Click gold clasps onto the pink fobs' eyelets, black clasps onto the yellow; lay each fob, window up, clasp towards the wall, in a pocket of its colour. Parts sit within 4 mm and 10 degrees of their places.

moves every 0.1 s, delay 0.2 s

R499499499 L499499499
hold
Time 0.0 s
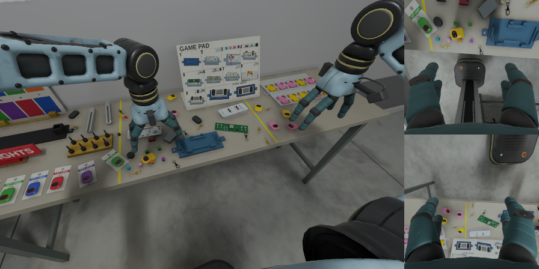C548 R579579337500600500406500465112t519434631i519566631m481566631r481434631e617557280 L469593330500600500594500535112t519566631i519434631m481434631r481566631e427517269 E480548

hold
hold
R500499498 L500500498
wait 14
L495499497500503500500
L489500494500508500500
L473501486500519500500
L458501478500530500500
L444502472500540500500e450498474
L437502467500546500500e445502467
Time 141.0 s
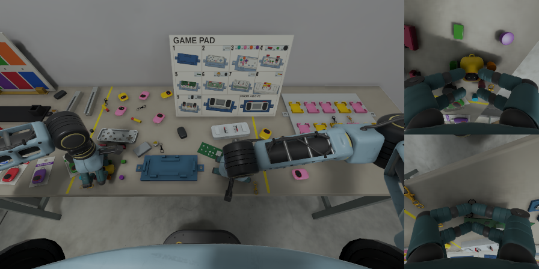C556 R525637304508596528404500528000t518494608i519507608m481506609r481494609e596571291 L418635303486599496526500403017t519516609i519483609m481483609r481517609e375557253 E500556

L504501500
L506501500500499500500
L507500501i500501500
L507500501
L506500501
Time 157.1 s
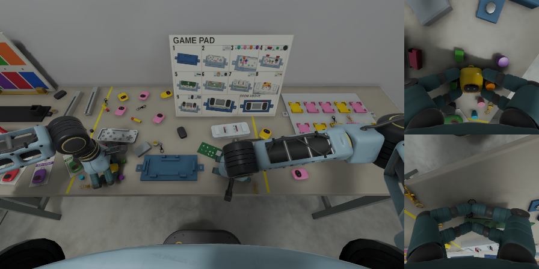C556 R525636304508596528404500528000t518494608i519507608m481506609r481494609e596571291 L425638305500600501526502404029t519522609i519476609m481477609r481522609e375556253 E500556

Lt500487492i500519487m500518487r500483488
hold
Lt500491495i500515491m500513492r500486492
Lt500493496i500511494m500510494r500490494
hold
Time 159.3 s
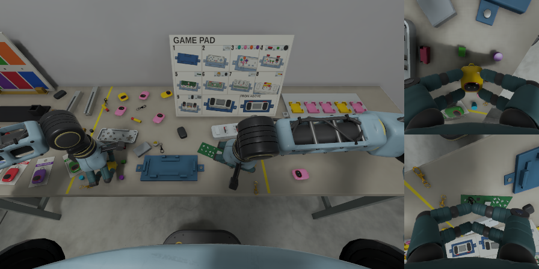C556 R524618307494596528406485531000t518494609i519507608m481506609r481494609e603564287 L426631304500600501527501404023t519519607i519480607m481482607r481519607e375555250 E500556

R491497525497507537500m500496498r500504497e528503463 L565462503485474480500
R492499524496506536500 L572474503481471478500i500515490m500514489r500485489
R494500521496505531500 L576487502478470478500
R495500517497504525500 L577495502476470478500
R496500511499503516500 L578499503474471479500e523513540
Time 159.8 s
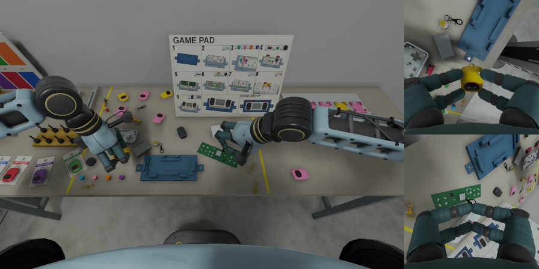C556 R518613317450583525428444541000t518494609i519507608m481506609r481494609e616564272 L447613305524597489552478417023t519519607i519480607m481482607r481519607e377554260 E500556

R494500507 L578500502473474481500e525514539
R487501505500501503500i500498499m500497498r500503498 L575500501477479484500
R479502506 L569501500482484488500
R472501506 L558500499489490492500
R470501504 L545500497494494496500
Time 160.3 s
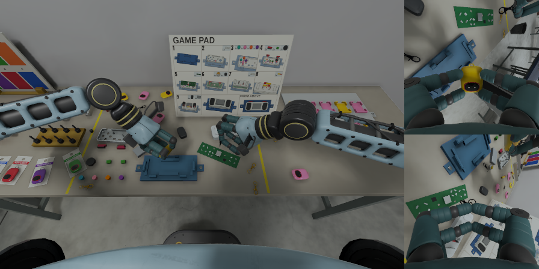C557 R514613322433570525444431546000t518494609i519507608m481506609r481494609e616567271 L483611306558576472565435460023t519519607i519480607m481482607r481519607e389560280 E500556

R475499500 L530500497
R483498495 L518500498
R491498494
R495498494
hold
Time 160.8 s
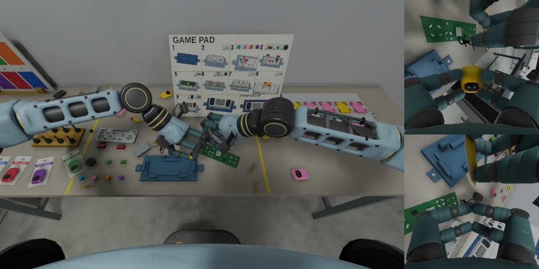C557 R504613323434570525444431546000t518494609i519507609m481506609r481494609e610570277 L498611305563571470565430470023t519519607i519480607m481482607r481519607e396563286 E500556

hold
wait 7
R499500499 L499500499
hold
hold
hold
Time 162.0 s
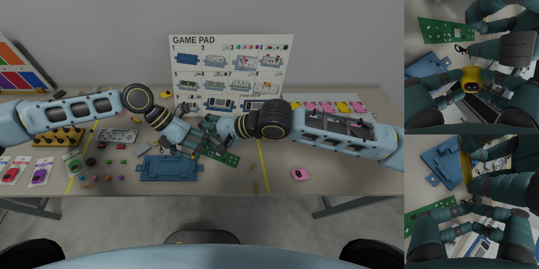C557 R503613322433570526444431546000t518494609i519507609m481506609r481494609e610571278 L499611305564571470564430470023t519519607i519480607m481482607r481519607e396563286 E500556

R500499499502502499500 Li500515491
R500498498503504498500
R501497497506507497500
R501497496508508497500
R500497495507507498500
R499497494
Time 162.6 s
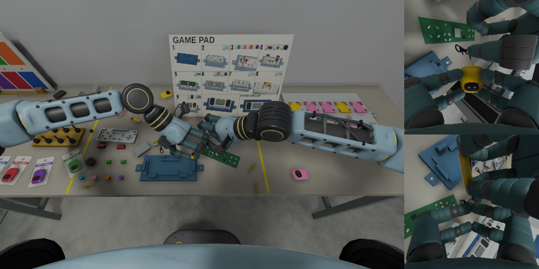C557 R503613322436571530445430546000t518494609i519507609m481506609r481494609e609571278 L499611305564571470564430470023t519519607i519480607m481482607r481519607e396563286 E500556

R498498494502502499500 Lt500492495i500513493m500513490r500487490
R498499494 Lt500495497i500509496m500510493r500490493
R498499496
Rt500501499 Lt500493496i500511494m500512491r500488491
Lt500492495i500513492m500513489r500487490
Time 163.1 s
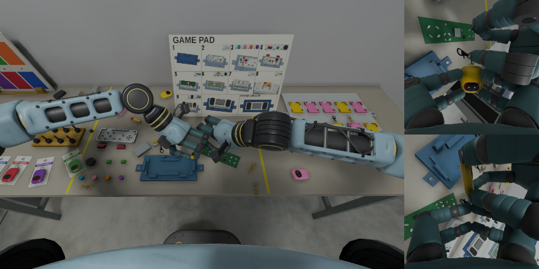C557 R503612320440570539446429545000t518494609i519507609m481506609r481494609e609573277 L499611305564571470564430470023t519519607i519480607m481482607r481519606e396563286 E500556

Lt500491495i500515491m500515488r500485489
hold
Ri500497498 Lt500489494i500517490m500516488r500483488
Rt500502499m500496498r500504497
hold
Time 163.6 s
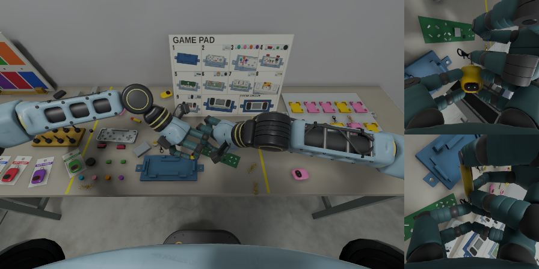C557 R503612320440570539446429545000t518493609i519507609m481506609r481494609e609573277 L498611305564571470564430470023t519519607i519480608m481482607r481519606e396563286 E500556

Rt500503498i500495497m500494496r500506496 Lm500517487
R499499498501500500500t500505497i500493495m500492494r500508494
R498498497502500499500i500492495
R498498497504500498500e498498503
R497497496505500498500t500505496
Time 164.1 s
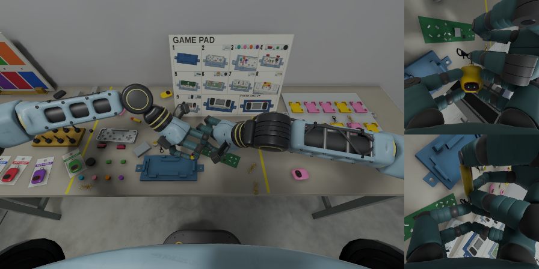C557 R503612320440570539446428544000t518494609i519507609m481506609r481495609e609573277 L498611305564571470564430470023t519519608i519480608m481482607r481518607e396563286 E500556

R497497495504500498500
R497498494
R497499494
R497499494
hold
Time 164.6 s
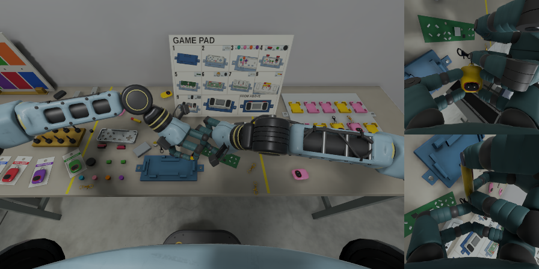C557 R503612320442569543444428541000t519493609i519506609m481506609r481495609e609573278 L498611305564571470564430470023t519519608i519480608m481482607r481518607e396563286 E500556

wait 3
R498499497
R498499498
R499499500
R500499502t500505496r500508494
R500499501501500500500t500502497i500497496m500497496r500504496
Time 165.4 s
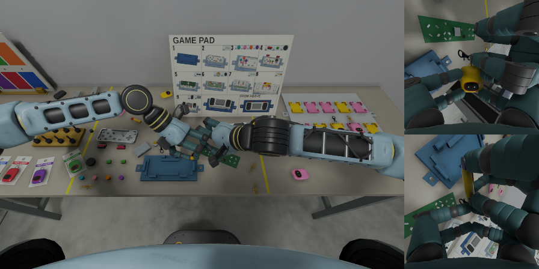C557 R502612319442569543444428541000t519493609i519506609m481506609r481495609e609573278 L498611305564571471564430470023t519519608i519480608m481482607r481518607e396563286 E500556

R500499501t500495499i500504499m500505499r500495499
Rt500491500i500510500m500510500r500489500
Rt500490501i500511501m500510501
Ri500510501 Lt500491496i500514492m500514489r500486491
Rt500498500i500507500 Lt500492496r500487491
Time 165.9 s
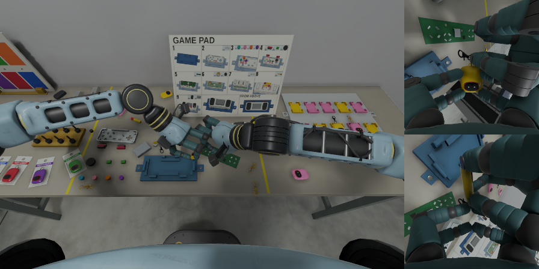C557 R502611320442569543444427540008t519487608i519511608m481511608r481489609e609573278 L499611305564571470564430470023t519519608i519480608m481482607r481518607e396563286 E500556

Ri500505500 Lt500491495i500515490m500515488r500485489
Lt500489494i500517489m500517487r500483488
R502500502i500501500 L500500498t500489493i500518488m500517486r500483487
R503500505 L499500497
R506499509i500498500 L497500494t500490494i500516489m500516487r500484488
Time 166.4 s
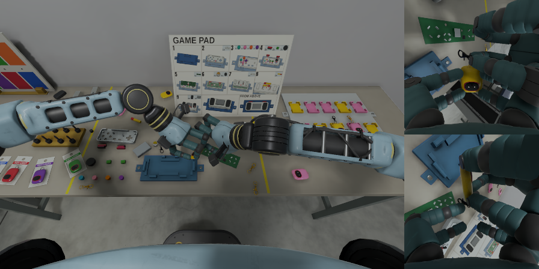C557 R502611320442569543444427540020t519483609i519520609m481517609r481484609e609573278 L499611305564571470564429470023t519519608i519480608m481482607r481519607e396563286 E500556

R509499511i500497500 L494499493t500492496i500513492m500513490r500487491
R516499509i500497500 L485499493i500513493r500487492
R524499505 L477496495
R528499502501499499500 L474488498500500501500
R529498499502497497500i500499500 L477476503500499503500
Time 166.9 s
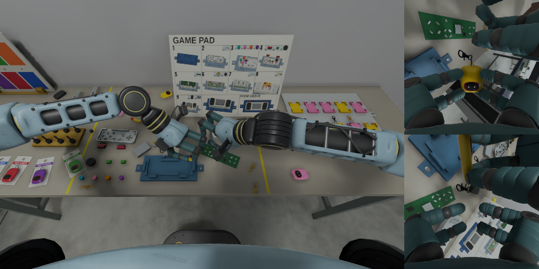C557 R505611324442569543444427540018t519483609i519518609m481517609r481484609e610571277 L496611304564571470564430470023t519519608i519480609m481482607r481519607e394563284 E500556

R528497497505490490500 L488460515501497509500t500491495i500515491m500515489r500486490
R529497494509481483500 L500446528501494516500t500490494i500516489m500516487r500484488e518466523
R533498492513472475500 L510438541503490524500t500489493i500518488m500517486r500483487e536453536
R538499490515464471500 L516434550504487530500
R541499488516459469500 L519432554506485532500
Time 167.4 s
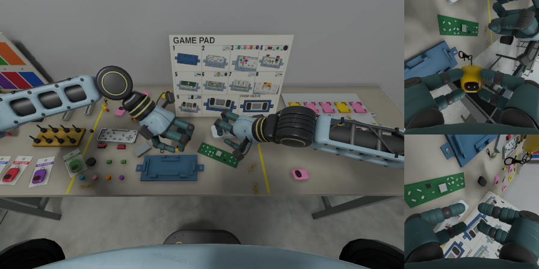C556 R518611324444572541434431530017t519483609i519517609m481517609r481484609e618565269 L489600308558577473571436472023t519519609i519480609m481482607r481519607e392556283 E500556

R542498487515456469500 L519432555508483533500i500518487
R542498487513454469500 L519432554510483532500
R542498487511453470500 L517435551511483529500
R542499488509452472500 L514445541510486523500
R542499488507451473500 L510458528508490517500
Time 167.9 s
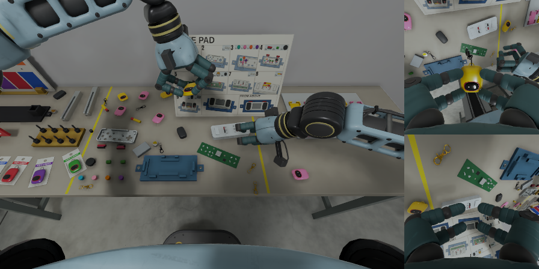C557 R535610319458586531410467470017t519483609i519517609m481517609r481484609e622557261 L495572331523597488596476487022t519519609i519480609m481482607r481519607e418532297 E500556

R541499488506449475500 L505474515505494510500
R541499487504448476500
R541499487501447478500 L499496502
R541499488499447479500
R541499489497448481500 L499500500501500500500
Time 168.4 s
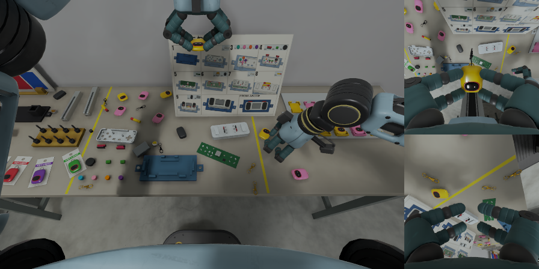C557 R555610313478596516457505410017t519483609i519517609m481517609r481484609e625554254 L498555343500600499600500499022t519519609i519480609m481482607r481519607e440521297 E500556

R539500489496450483500
R533500490496458486500
R524499492496468490500
R514499495497481494500
hold
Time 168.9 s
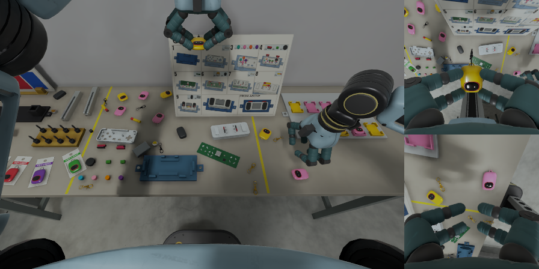C557 R572611308496600502527503404017t519483609i519517609m481517609r481484609e626553251 L498555344500600500600500499022t519519609i519480609m481482607r481519607e441521297 E500556

R502500499500497498500
hold
hold
hold
hold
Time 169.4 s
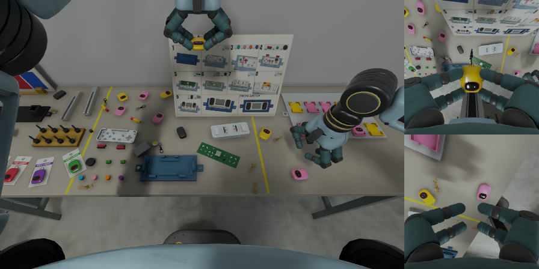C557 R575611308500600500539500408017t519483609i519517609m481517609r481484609e626553251 L498555344500600500600500499022t519519609i519480609m481482607r481519607e441521297 E500556

hold
R498499499 L498499498
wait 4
B501499500
B503493500
B505484500
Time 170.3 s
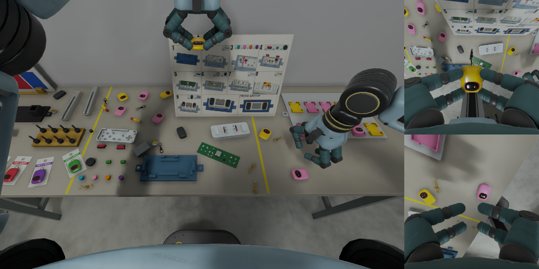C557 R574611308500600500539500408017t519483609i519517609m481517609r481484609e626553251 L498555344500600500600500499022t519519609i519480609m481482607r481519607e440521297 E500556

L501500500 B507476500
Lt500490494i500517488m500516488r500484489 B510468500
L502500499t500492495i500513491m500513491r500488492 B513461500
B514455501
B516451501
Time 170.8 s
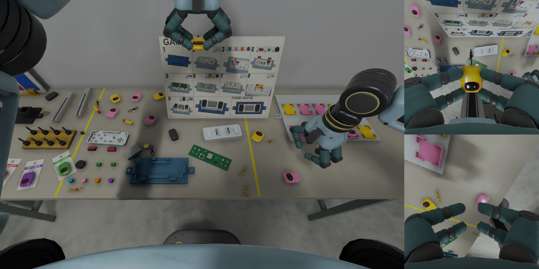C556 R575610308500600500539500408017t519483609i519517609m481517609r481484609e629553252 L498555344500600500600500499023t519519609i519480609m481482607r481519607e443521299 E500556

R500499499 B517446500
B518443500
B519440500
B520439500
B520439500
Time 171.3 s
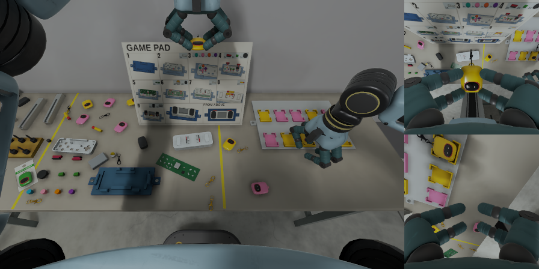C557 R575610308500600500539500408017t519483609i519517609m481517609r481484609e626553251 L498555344500600500600500499023t519519609i519480609m481482607r481519607e441521297 E500556

B519441500
B518443500
B517446501
B516451501
B514456500
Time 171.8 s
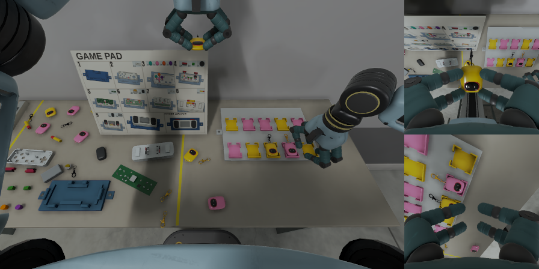C557 R574610308500600500539500408017t519483609i519517609m481517609r481484609e628553252 L498555344500600500600500499023t519519609i519480609m481482607r481519607e442521298 E500556

B512462500
B510469500
B508477500
B505484500
B502492500
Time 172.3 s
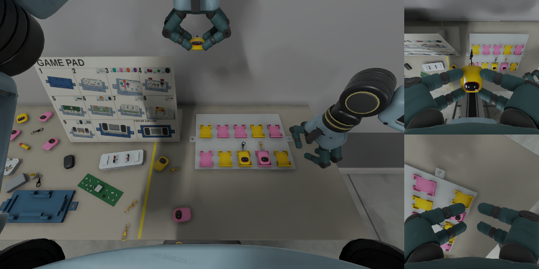C557 R574611308500600500539500408017t519483609i519517609m481517609r481484609e625553251 L498555344500600500600500500023t519519609i519480609m481482607r481519607e439521297 E500556

hold
hold
hold
hold
hold
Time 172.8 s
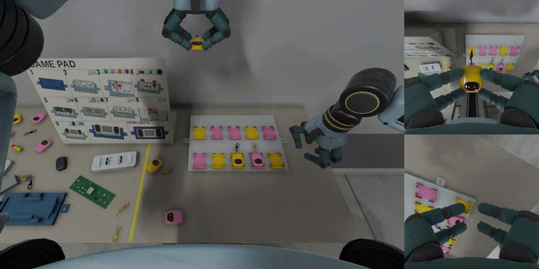C556 R574610308500600500539500408017t519483609i519517609m481517609r481484609e626553251 L498555344500600500600500499023t519519609i519480609m481482607r481519607e440521298 E500556

hold
hold
hold
hold
hold
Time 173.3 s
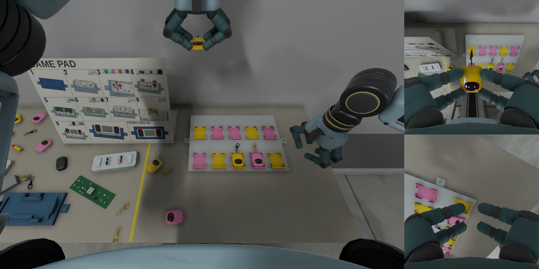C557 R574610308500600500539500408017t519483609i519517609m481517609r481484609e626553251 L498555344500600500600500499023t519519609i519480609m481482607r481519607e440521297 E500556

L502500500
L504500501
L504500501
L502502501
L500511500
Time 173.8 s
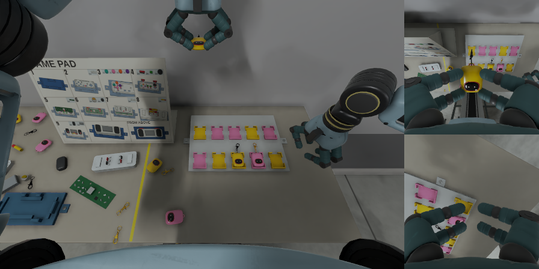C557 R574610308500600500539500408017t519483609i519517609m481517609r481484609e626553251 L499555344500600500600500500023t519519609i519480609m481482607r481519607e441521297 E500556

L499523499
L499539499
L499552499
L499561499e487524508
L499564498t500491494i500515489m500514490r500486491e489525508
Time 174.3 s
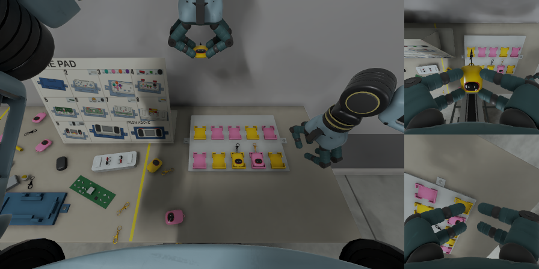C557 R574610308500600500539500408017t519483609i519517609m481517609r481484609e626553251 L500562345500600500600500499023t519519609i519480609m481482607r481519607e440524299 E500556

L499565498t500490493i500517487m500516488r500485489e491526507
L498565498t500488493i500518486m500517487r500483488e494528507
L498565498e496529506
L498564498e498529505
L499558498e501527504
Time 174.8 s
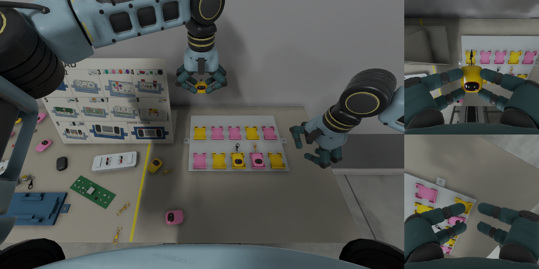C557 R574611308500600500539500408017t519483609i519517609m481517609r481484609e626553251 L500590345500600500600500500023t519519609i519480609m481482607r481519607e436535302 E500556

L499550499e503522503
L499534499e503516502
L499520499
hold
Lt500491494i500515489m500514490r500487491
